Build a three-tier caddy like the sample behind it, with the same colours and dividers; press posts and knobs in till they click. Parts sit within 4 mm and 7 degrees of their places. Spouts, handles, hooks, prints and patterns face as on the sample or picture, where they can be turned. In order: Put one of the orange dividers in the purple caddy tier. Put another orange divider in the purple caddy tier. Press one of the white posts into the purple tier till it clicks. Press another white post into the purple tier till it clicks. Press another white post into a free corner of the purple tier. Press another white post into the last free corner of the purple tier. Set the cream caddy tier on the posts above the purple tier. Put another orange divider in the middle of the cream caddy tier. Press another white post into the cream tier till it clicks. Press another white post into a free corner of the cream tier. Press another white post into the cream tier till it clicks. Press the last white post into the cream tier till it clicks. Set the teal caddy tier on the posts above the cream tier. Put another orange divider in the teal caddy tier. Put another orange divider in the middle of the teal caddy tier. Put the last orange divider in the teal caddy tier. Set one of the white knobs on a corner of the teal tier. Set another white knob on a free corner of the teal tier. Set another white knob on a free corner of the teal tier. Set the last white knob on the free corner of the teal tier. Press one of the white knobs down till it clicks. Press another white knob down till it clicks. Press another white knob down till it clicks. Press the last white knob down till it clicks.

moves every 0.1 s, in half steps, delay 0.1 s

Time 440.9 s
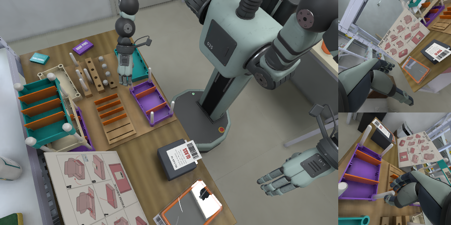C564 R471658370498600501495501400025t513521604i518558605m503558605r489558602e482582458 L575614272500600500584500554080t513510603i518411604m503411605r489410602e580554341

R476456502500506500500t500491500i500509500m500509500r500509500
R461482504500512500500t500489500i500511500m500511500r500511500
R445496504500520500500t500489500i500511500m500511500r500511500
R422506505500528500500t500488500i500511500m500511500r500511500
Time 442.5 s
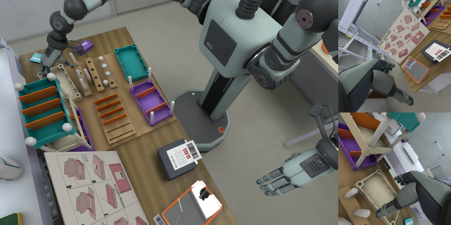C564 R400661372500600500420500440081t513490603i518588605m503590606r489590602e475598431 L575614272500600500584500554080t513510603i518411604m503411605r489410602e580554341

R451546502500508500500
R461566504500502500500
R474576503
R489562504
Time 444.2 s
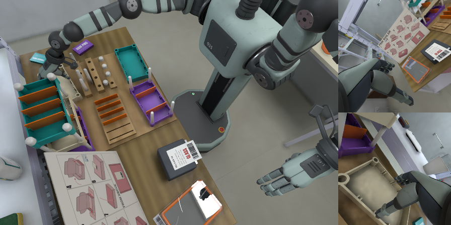C564 R392679373500600500419500442081t513490603i518588605m503590606r489590602e473617422 L575614272500600500584500554080t513510603i518411604m503411605r489410602e580554341

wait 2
Rt500497499i500505498m500502499
Rt500491496i500512494m500507496r500504498
Rt500484491i500518490m500514492r500511494
Rt499483488i500518488m500514490r500514491
Rt498488490i500514490m500514490r501514490
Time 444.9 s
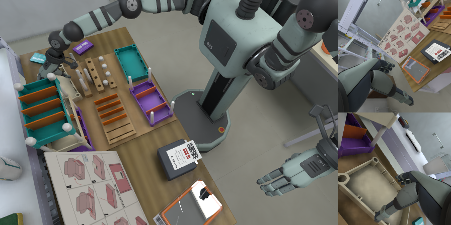C564 R392679373500600500419500442081t512475596i517601598m503601599r489599597e473617422 L575614272500600500584500554080t513510603i518411604m503411605r489410602e580554341

Rt498493493i500510491m500509492
Rt499497497i500506494r500507494
Ri500505494
Rt502500499
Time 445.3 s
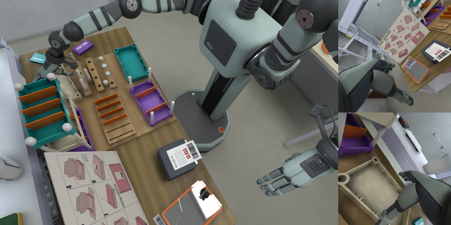C564 R392679373500600500419500442081t511469590i517609593m503610591r490609589e473617422 L575614272500600500584500554080t513510603i518411604m503411605r489410602e580554341

Ri501503496
Ri500500499
R505502504
R505508504
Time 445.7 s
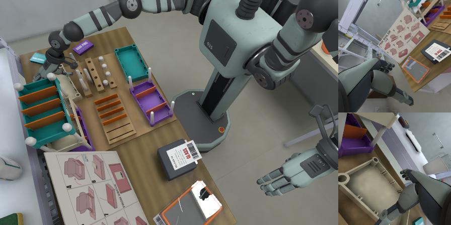C564 R392679373500600500419500442081t513469589i518611589m503610591r489611588e473617422 L575614272500600500584500554080t513510603i518411604m503411605r489410602e580554341

R505518504i500499500
R505528504
R504530503
R504522503
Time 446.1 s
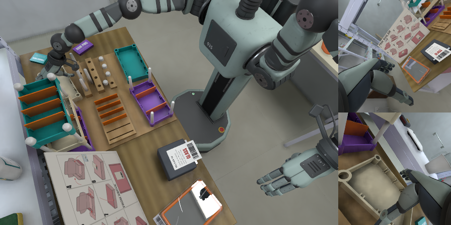C564 R392683373500600500419500442081t513469589i517610590m503610591r489611588e473620422 L575614272500600500584500554080t513510603i518411604m503411605r489410602e580554341

R504512503
hold
hold
Rt500500501
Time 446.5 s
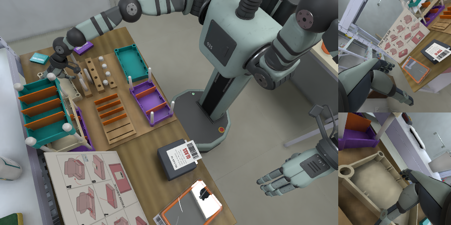C564 R392686373500600500419500442081t513469589i517610590m503610591r489611588e473621422 L575614272500600500584500554080t513510603i518411604m503411605r489410602e580554341

Rt500503504i500496504m501496504r500497503
Rt500507506i500493506m501493506r500493506
Rt500510508i500490508m500490508r500490508
Rt500509507i500489508m500489508r500489508
Rt500503503i500488507m500489507r500489507
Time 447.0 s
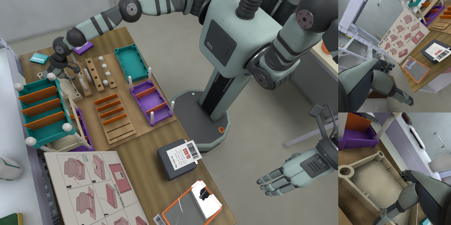C564 R392686373500600500419500442081t513476596i517602596m503601599r489601596e473621422 L575614272500600500584500554080t513510603i518411604m503411605r489410602e580554341

Rt500495496i500497501m500498501r500496503
Rt500505501i500494502r500498501
Rt500517507i500491503m500498498r500498501
Rt501523509i500484505m500493500r500494502
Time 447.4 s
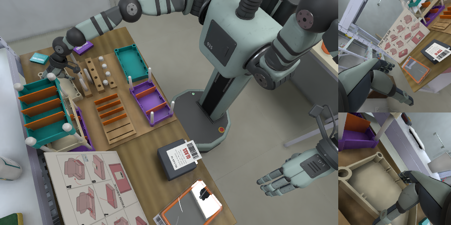C564 R392686373500600500419500442081t513477596i517599598m503599600r489598598e473621422 L575614272500600500584500554080t513510603i518411604m503411605r489410602e580554341

Ri500484505m500493501r500492503
Rt500523508i500479507m500488504
hold
hold
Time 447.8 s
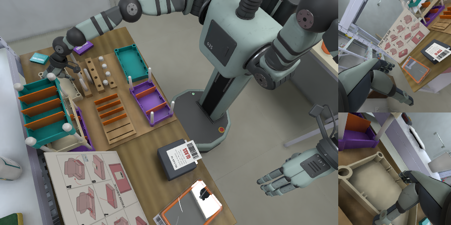C564 R392685373500600500419500442081t514478597i517597599m503597600r489597599e473621422 L575614272500600500584500554080t513510603i518411604m503411605r489410602e580554341

Rt498523507
hold
Rt496523507m500491502r501493502
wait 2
R504500503
R504496503
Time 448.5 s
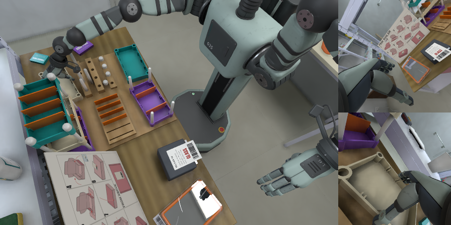C564 R392685373500600500419500442081t514479598i517597599m503597601r489596599e473621422 L575614272500600500584500554080t513510603i518411604m503411605r489410602e580554341

R504486503t496522506m501490502
R502470503
R502440503
R504412503
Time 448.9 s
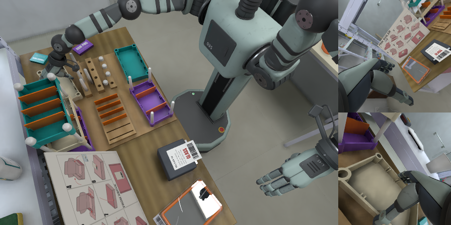C564 R392680373500600500419500442081t513479598i518597599m504597601r490597599e473616423 L575614272500600500584500554080t513510603i518411604m503411605r489410602e580554341

R504394500t496520506i500479506e510458490
R505390502
R515396506
R524406514
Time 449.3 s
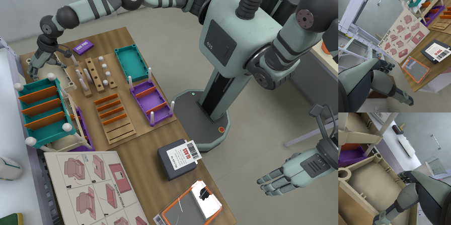C564 R393658373500600500419500442081t513479598i518597599m504597601r490597599e475605423 L575614272500600500584500554080t513510603i518411604m503411605r489410602e580554341

R547430526500502500500
R568454535e507428590
R589472540500502500500
R601482537t496519506i499479506r500491503
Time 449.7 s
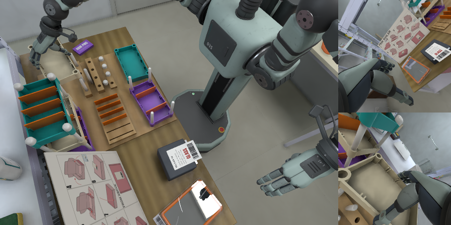C564 R406647380500600500418500443081t513479598i518597599m504597601r490597599e477589441 L575614272500600500584500554080t513510603i518411604m503411605r489410602e580554341

R610488525
R613492510499500498500
R614494491501502497500
R611494477
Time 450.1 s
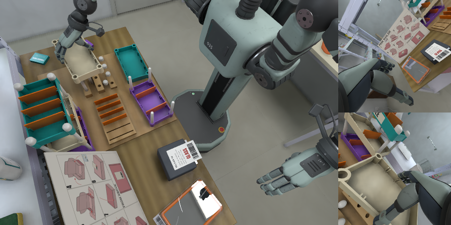C564 R428645382499600500417499444081t513478598i518597600m504596601r490596599e481582455 L575614272500600500584500554080t513510603i518411604m503411605r489410602e580554341

R609492466t497518506
R607492463
R606492461500502500500
R606492461e517476461
